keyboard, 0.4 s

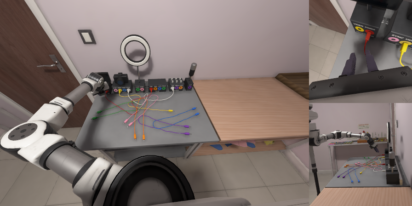R -395 525 575, -31 85 43, 82 0 58, 26. Base. Camera 1414, 0 74 67, 100 0 0

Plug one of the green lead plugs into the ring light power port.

> d5 r3 s24 q16
